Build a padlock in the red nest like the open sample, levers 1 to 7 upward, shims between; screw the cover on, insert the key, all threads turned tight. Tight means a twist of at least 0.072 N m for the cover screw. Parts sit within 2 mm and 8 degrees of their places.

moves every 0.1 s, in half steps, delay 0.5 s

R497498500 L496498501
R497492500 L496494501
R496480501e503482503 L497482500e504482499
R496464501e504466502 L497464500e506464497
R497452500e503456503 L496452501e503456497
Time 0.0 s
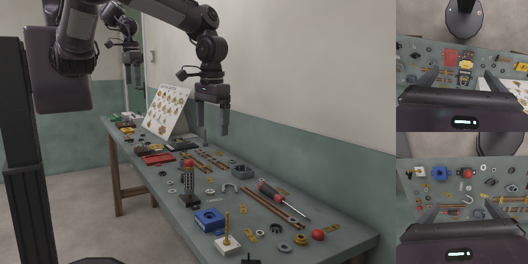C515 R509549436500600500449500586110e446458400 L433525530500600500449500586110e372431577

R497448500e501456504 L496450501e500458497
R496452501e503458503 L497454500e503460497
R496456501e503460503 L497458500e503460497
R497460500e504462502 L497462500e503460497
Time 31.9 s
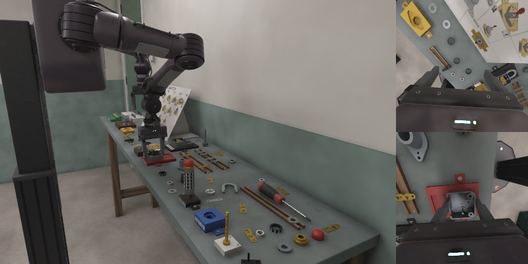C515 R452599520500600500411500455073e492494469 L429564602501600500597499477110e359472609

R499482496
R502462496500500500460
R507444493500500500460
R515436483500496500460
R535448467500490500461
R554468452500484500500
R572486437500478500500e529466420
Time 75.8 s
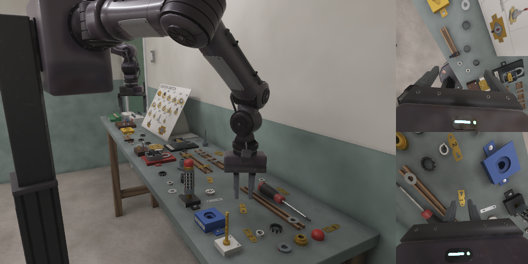C515 R531595424500600500400500504027e497482373 L417564589500600500600500494110e347472584

R499532501
R499522499
R499512499
R497506497
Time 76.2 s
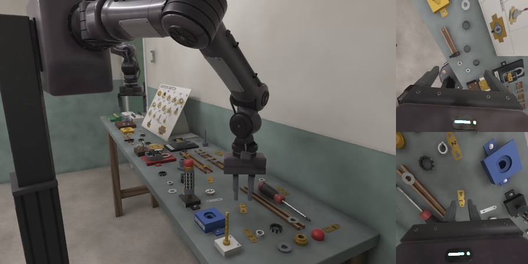C515 R530597424500600500400500504027e498482374 L417564588501600500600499494110e347472584

hold
hold
hold
R499502499500500500486
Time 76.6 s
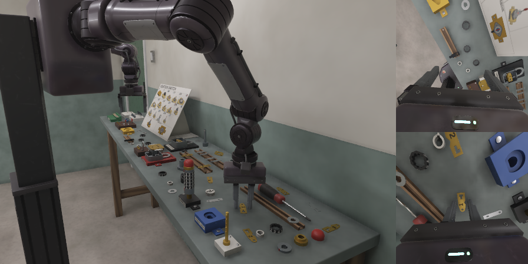C515 R531604425500600500400500504027e501484377 L417564589500600500600500494110e347472584

hold
hold
hold
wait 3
R497502497500500500495
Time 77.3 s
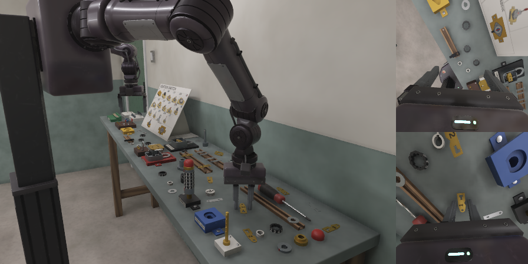C515 R531604424500600500400500504027e501484378 L417564589501600500600499494110e347472584

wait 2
R497482497
R497460500
R491442508
R480434522500498500500
R459450544497496500500
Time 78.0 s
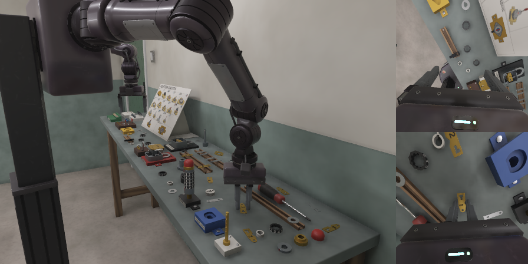C515 R531604425500600500400500504017e501484378 L417564589501600500600499494110e347472584

R443472565497494500500
R433488583500490500500
R426498590500488500500
R421500591499486501500
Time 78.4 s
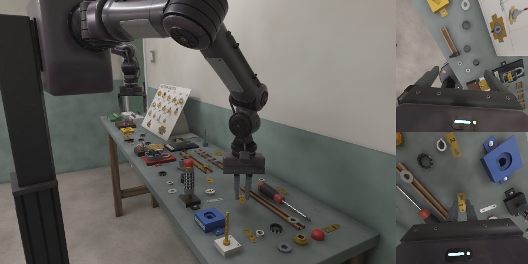C515 R529593427500600500400500504017e497482373 L417564588500600500600500494110e347472584

R421500591500484500500
R421500591499484499500
R421498589499484499500e541514613
R423498590499484501500e532514621
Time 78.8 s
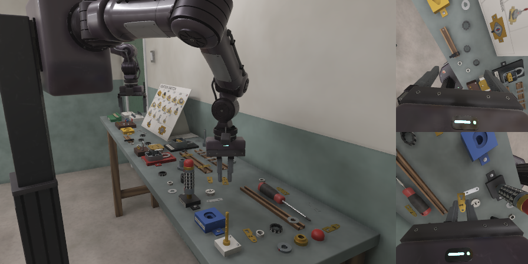C515 R515589444501600499400501497017e504482381 L417564589500600500600500494110e347472584

R424500591499482501500e522518625
R423500590500482500500e508522628
R421498589500484500500e495520629
R423498590500484500500e484508634
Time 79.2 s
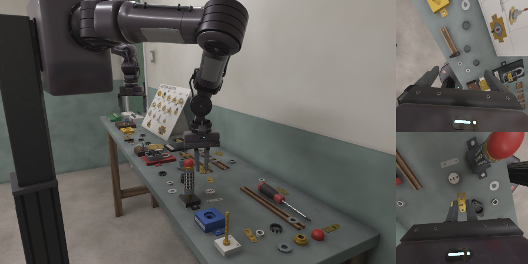C515 R498589464501600498401501485017e514486402 L417564589501600500600499494110e347471584

R423500590500484500500e471494638
R424498589499484499500e460496629
R423498587499486501500e446492623
R427500583499488501500e442490607
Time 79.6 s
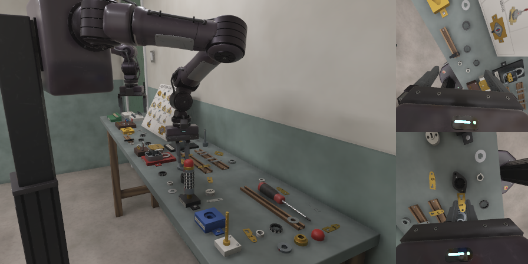C515 R481589485501600497404500472017e516490431 L417564589500600500600500494110e347471584

R436500575500490500500e441498589
R448508558500492500500e450514561
R462514541e461520540
R481518521503498500500e475514523
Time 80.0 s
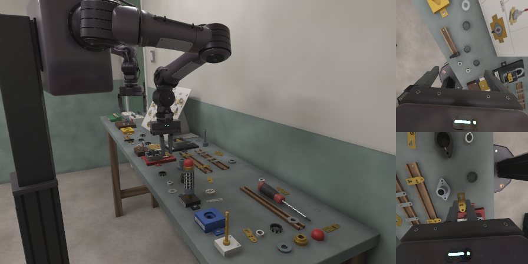C515 R466589503502600496407500462017e511489453 L416564589501600500600499494110e347472584

R496518504
R500510497
hold
hold
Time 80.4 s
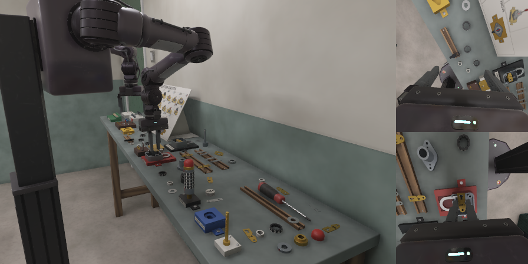C515 R453591519502600494410499456017e498489473 L416564589501600500600499494110e347471584

hold
hold
hold
R500500494
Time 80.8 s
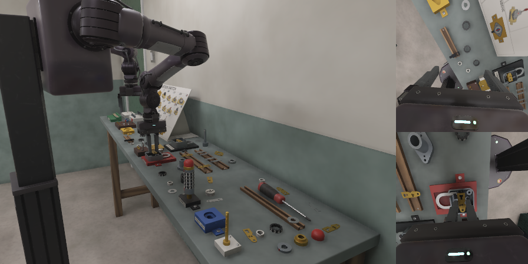C515 R452594520502600496410500456017e495492476 L417564589501600500600499494110e347471584

hold
hold
hold
hold
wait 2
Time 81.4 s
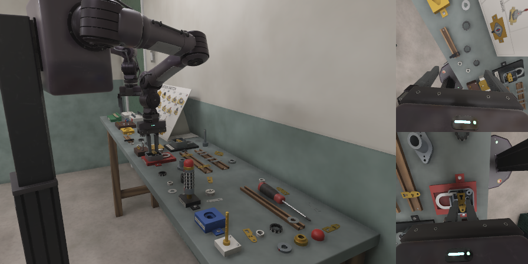C515 R452594520502600496410500456017e495492475 L417564589501600500600499494110e347471584

R500504500499500499500
R499508501
R497508500
R499506499
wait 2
R501502499503496503500
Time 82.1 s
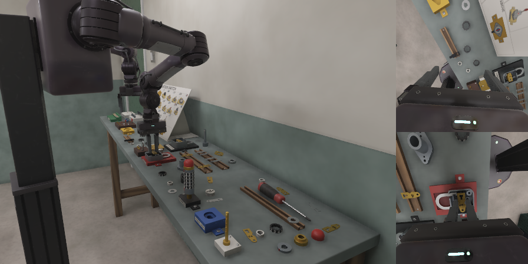C515 R452595520503600495410500455017e495492476 L417564589501600500600499494110e347471584

R503502497507492504500
hold
R500498497
R497496497501508501500
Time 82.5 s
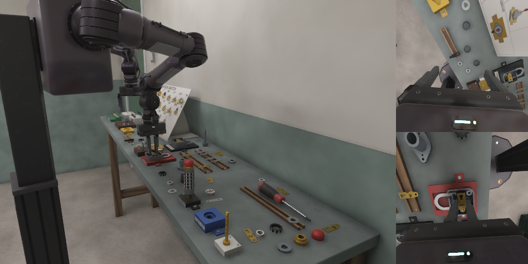C515 R451596521503600495410500455017e494493477 L417564589501600500600499494110e347471584

R497498497500516500500
R499498496500512500500
hold
R500500497500496500500
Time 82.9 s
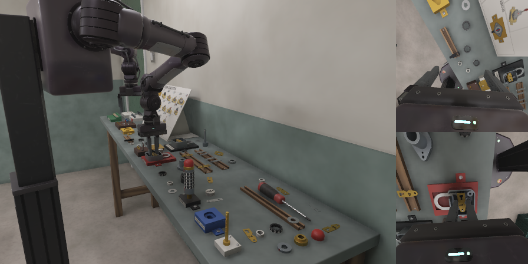C515 R452596521501600498412500452017e496493475 L417564589501600500600499494110e347471584

R500500497500492500500
R500498497500494500500
hold
hold
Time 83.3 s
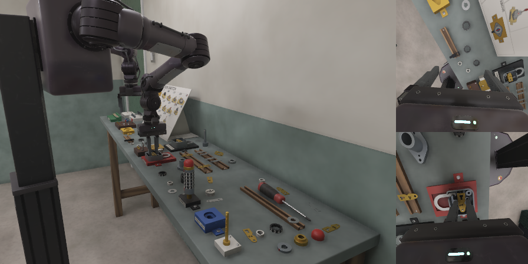C515 R451596521500600498409499459017e496494474 L417564589501600500600499494110e347471584

R500506497503500500500
R500512497
R500516497503500500500
R499516499503500503500
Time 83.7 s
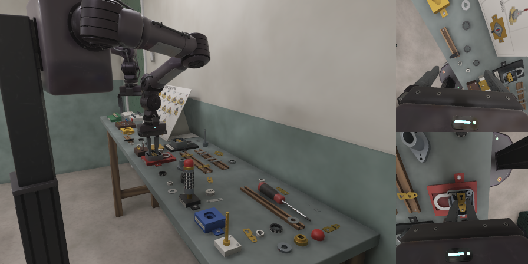C515 R451596521500600498410499456017e496493474 L417564589501600500600499494110e347471584

R500512497
R500506497
hold
hold
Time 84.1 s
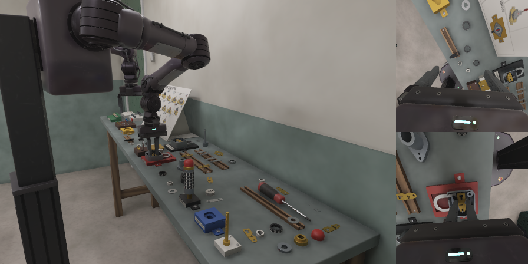C515 R451599521500600499410500456017e496495474 L417564589501600500600499494110e347471584

hold
R500498497501500499510
R500498497501500499505
hold
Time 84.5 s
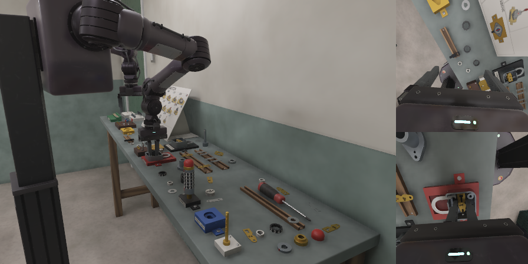C515 R451600521499600500410499456017e497496473 L417564589501600500600499494110e347471584

hold
hold
hold
hold
hold
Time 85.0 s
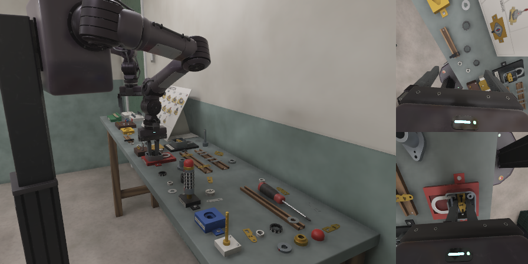C515 R451600521500600500410500456017e497496473 L417564589501600500600499494110e347471584

R500482497
R500462497
R503442497e511464497
R511432497500496500500e516456493
R531442498500484500500e519454488
R548458498500470500500e522460479
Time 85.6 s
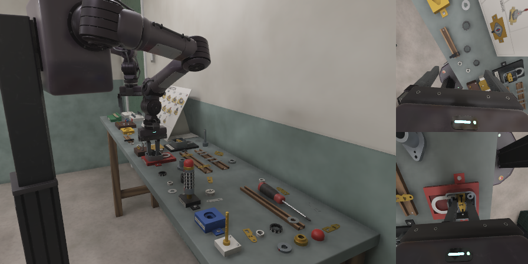C515 R451600521500600500410500456022e497495473 L417564589501600500600499494110e347471584

R568476499500458497500e523468472
R581492498502446496500e519468476
R585500497502438496500
R582498499502436496500
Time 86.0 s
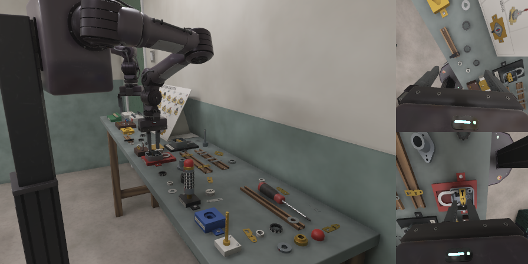C515 R453589521500600501411500455022e499489472 L417564589501600500600499494110e347471584

R578498498499434496500
R578498498499432496500
R579498499500432494500e502472493
R581498498499434493500e500470494
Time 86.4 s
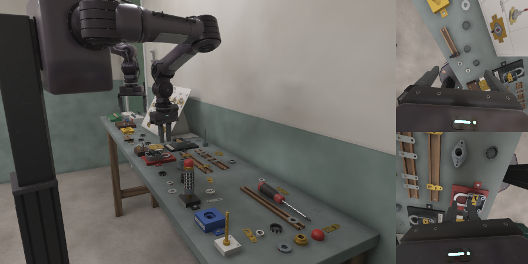C515 R467583521501600501429501429022e504481466 L417564589501600500600499494110e347471584

R579498496497436494500e500476494
R579500496499440496500
R572510498499448496500e504506493
R559520499499458496500e507528493
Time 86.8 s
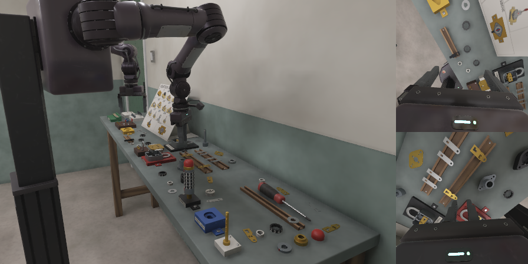C515 R487583521504600502479503402022e507472461 L417564589501600500600499494110e347471584

R538532497499470496500e506540497
R518538496500480497500e500536506
R506532497e497528508
R500520497
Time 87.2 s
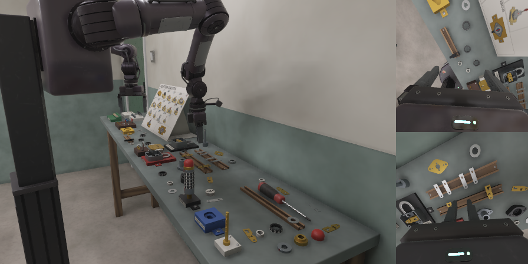C515 R505584521506600503526501403022e508469459 L417564589501600500600499494110e346472584

R497508497500500500500
hold
hold
R500498497
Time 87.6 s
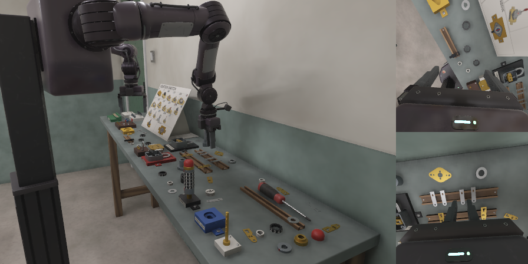C515 R513591521508600503545500411022e509476459 L417564589501600500600499494110e346472584

hold
hold
hold
hold
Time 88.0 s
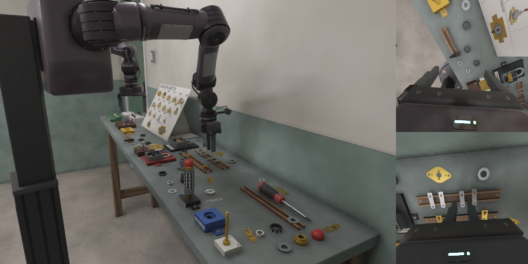C515 R512593521508600503545500411022e509477459 L417564589501600500600499494110e346472584

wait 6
R500514497e499522501 Le508498503
R503530497501500499500e499536499
R504536499e496538504
R501532499
R501522499
R500514497
hold
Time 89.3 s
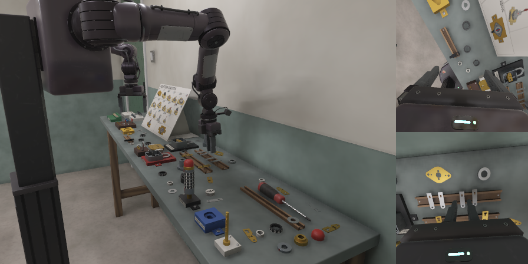C515 R513596521508600504545500411022e509481459 L416564589501600500600499494110e346472584

hold
hold
R500502497500500500487
hold
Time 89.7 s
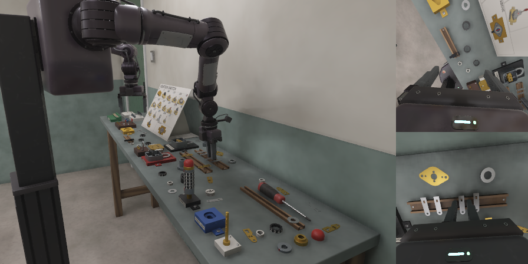C515 R513602521508600504545500411022e508485460 L417564589501600500600499494110e346472584

hold
hold
hold
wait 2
R499502496500500500496
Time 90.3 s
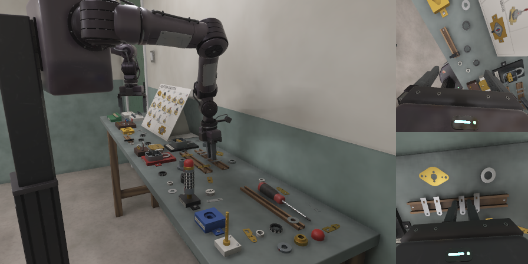C515 R513602521508600504545500411022e508485460 L416564589501600500600499494110e346472584

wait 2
R499482496
R497464494
R487448495500504500500
R472446496499510501500
R449458496499526501500
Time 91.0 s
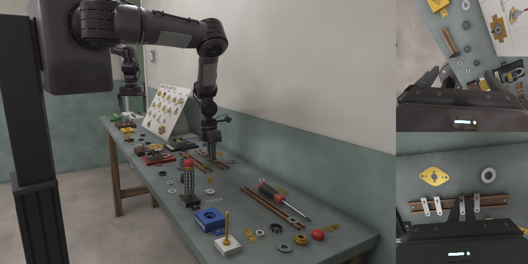C515 R513602522508600504545500411012e508485460 L417564589501600500600499494110e346472584

R428478494499542501500
R418492495499554501500e490516518
R417496496499564501500e485518525
R417500494499568501500
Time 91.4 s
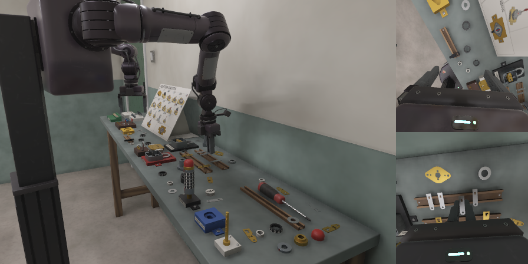C515 R510592521508600504542500409012e509480457 L417564589501600500600499494110e346472584

R420500494497570500500
R420500494499572499500
R420498494497572497500e472518537
R420498494497570497500e465494550
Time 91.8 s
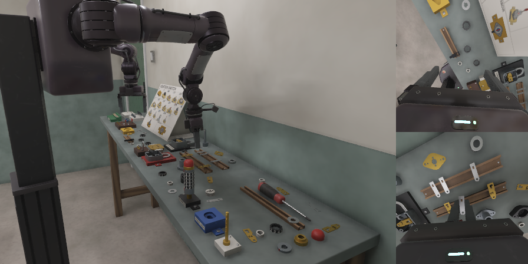C515 R493589521508600499503499400012e508482460 L416564589501600500600499494110e346472584

R420500494499566496500e463490549
R420500494499560496500e462496544
R428502494499552496500e461504543
R442510494499540496500
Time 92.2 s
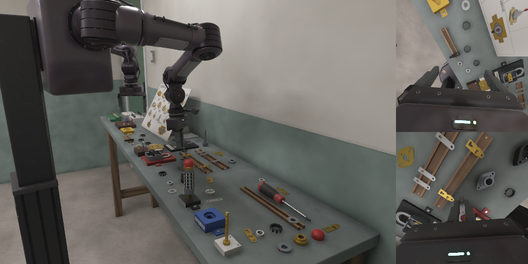C515 R478589520507600495457498410012e505487465 L417564589501600500600499494110e346472584

R456518495499526499500
R475518497500514500500
R492518497500506500500
R500510497500502500500
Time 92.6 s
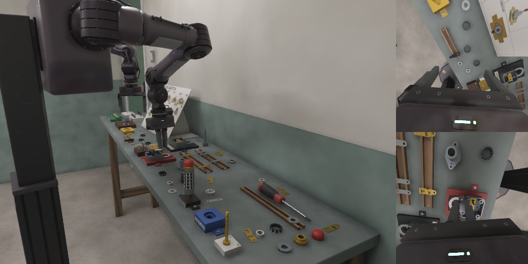C515 R458590520507599489418500443012e495487477 L416564589501600500600499494110e347472584

hold
hold
hold
hold
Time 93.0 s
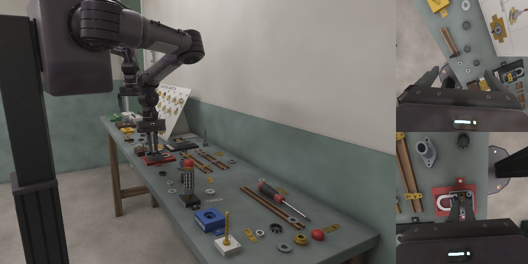C515 R452594519506599487411500455012e491491480 L417564589501600500600499494110e347472584

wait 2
R499506499500502500500
R499510499
R500508497
R500506497
hold
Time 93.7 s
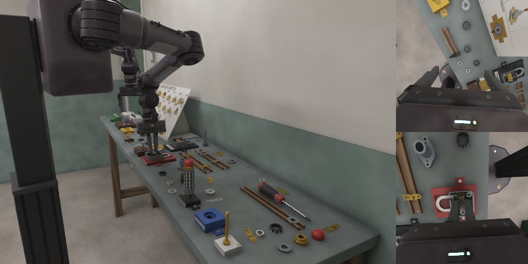C515 R452594519506599487411500455012e491491480 L417564589501600500600499494110e346472584

hold
hold
R499504496501500501500
R499510496504500502500
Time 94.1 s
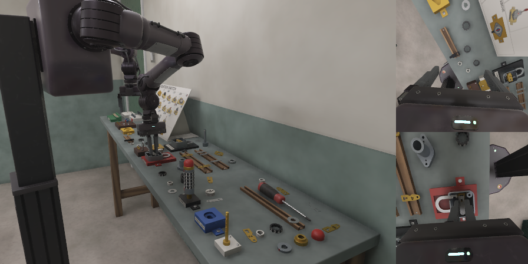C515 R452596519506599487410500456012e491493480 L417564589501600500600499494110e346472584

R500512497506500503500
R500512497506500503500
R500510497504500502500
hold
R500502497
